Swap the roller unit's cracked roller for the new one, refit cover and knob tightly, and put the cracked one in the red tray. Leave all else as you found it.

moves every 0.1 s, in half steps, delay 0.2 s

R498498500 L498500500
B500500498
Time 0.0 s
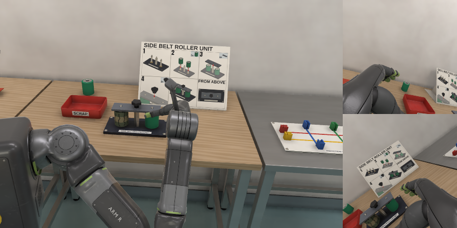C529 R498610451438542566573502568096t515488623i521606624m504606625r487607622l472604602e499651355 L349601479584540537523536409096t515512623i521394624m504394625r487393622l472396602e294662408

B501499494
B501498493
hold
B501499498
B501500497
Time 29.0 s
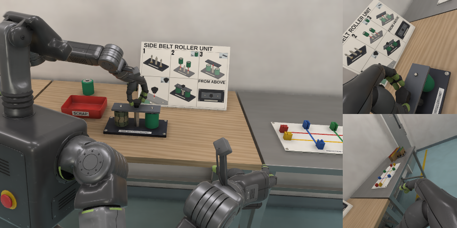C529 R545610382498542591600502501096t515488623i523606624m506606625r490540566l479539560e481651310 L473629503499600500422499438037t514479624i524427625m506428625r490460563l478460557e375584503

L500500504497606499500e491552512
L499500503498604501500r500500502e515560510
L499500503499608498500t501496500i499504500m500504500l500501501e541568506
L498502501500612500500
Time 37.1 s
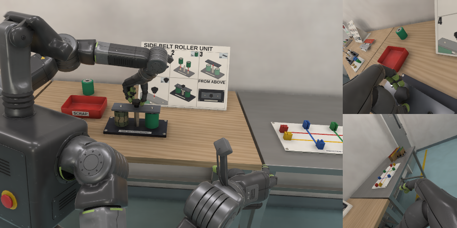C529 R546610382498542591600502501096t515488623i523606624m506606625r490540566l479539560e481651310 L473630503500600500573500432037t514480624i524428625m507428625r490459559l479460554e413576484

L498498501500626500500r500500504l500500502
L498500501500628500500r500500502l500500502
L498500501500626500500r500500502l500500502
L498500501500624500500
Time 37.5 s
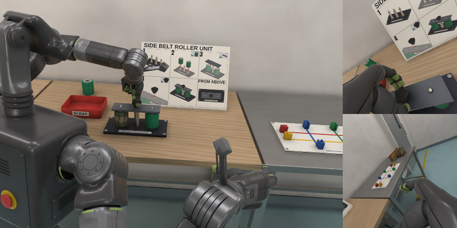C529 R545610382498542591600502501096t515488623i523606624m506606625r490540566l479539560e480651310 L473629503500600500499500400037t515480624i524427625m507428625r490459565l478460557e395575494

L498500501498624501500
L498500501497624499500l501500501
L498500501497618499500
L499500503499612498500e454556521
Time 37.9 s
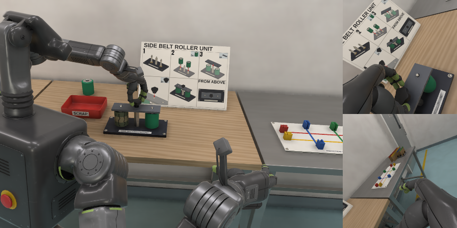C529 R545610382498542591600502501096t515488623i523606624m506606625r490540566l479539560e481651310 L473629503499600500427499431037t515480624i524427625m507428625r490460566l478461559e377582502

L499500503499606498500
L499500503499604498500
L499500503497604499500t500499500i500501500m500502500e531580509
L499500503498610501500t500495500i500504500m500505500
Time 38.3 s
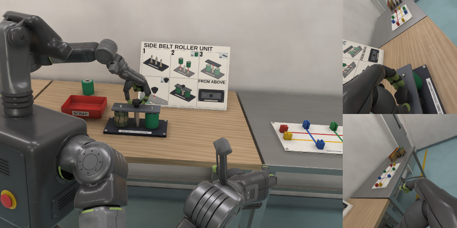C529 R546610382498542591600502501096t515488623i523606624m506606625r490540566l479539560e481651310 L473629503500600501400500495037t515480624i524427625m507428625r490460566l479461559e372593506

L499502503498614501500
L500500500500592500500t500499500i500504500
L499498498499552498500t501490498i500503499m500504498r500500499
L497498499500490500500t502474492i499510497m499510495r500500497l500500498
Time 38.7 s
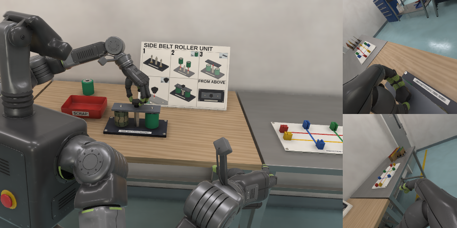C529 R546610382498542591600502501096t515488623i523606624m506606625r490540566l479539560e481651310 L473629503500600500419500559032t515478625i524431625m507432625r490460566l479461559e383603505

L497498502500432500500t503461485i498516495m499516493
L498498501502396499500r500500497l501500497
L500496500502384499500i498517495m500516494r500500497
L500498500502386499500t504468488i498515496m500515495l501500498e458446500
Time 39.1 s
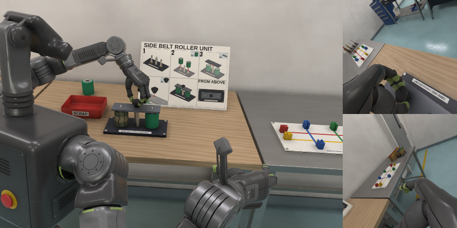C529 R545609382498542591600502501096t515488623i523606624m506606625r490540566l479539560e481651310 L473629503500600500406500535027t515475624i524432625m506433624r490460563l479461557e377602506

L502498499499388498500t504472490i498513496m500513495r500500497l500500498
L500498500499388498500t504478494i498509498m499510497r500500497l500500498e509454492
L500498500499382498500t503484496i498505499m499507498l500500498
L500498500500376500500t503488498i499503500m499505499r500499497l500499498
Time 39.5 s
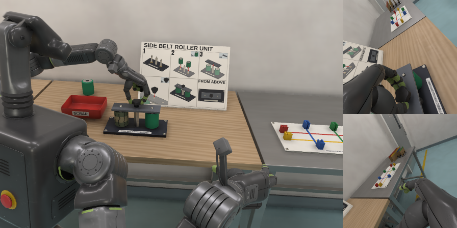C529 R545610382498542591600502501096t515488623i523606624m506606625r490540566l479539560e481651310 L473629503500600500407500464027t514475624i524433625m507433625r491460560l479461555e373593506

L502498499500372500500t503492498i499502499m500503499l500499498e586450471
L500498500500368500500t503493498
L500498500500368500500t503492498r499499499l500499499e608462455
Re500500500 L500498500501370502500t504487497i499505499m500506498e611448440
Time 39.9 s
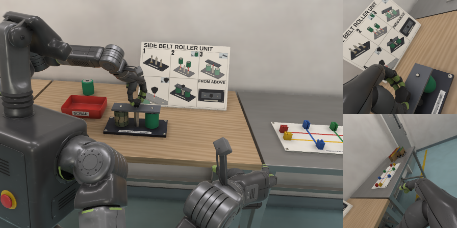C529 R546610382498542591600502501096t515488623i523606624m506606625r490540566l479539560e481651310 L473629503501600500461500408029t514476624i524432625m506432625r491459557l479460552e386585501

L500498500499370503500t505479495i499509498m500510497r499499500e610454431
L500496500500370500500t504480495m500509497r500499500
L500498500498370501500t501494499i500503499m500503499r501500500e600494430
L500500500498378501500t500502500i500499500m500499500e591480419
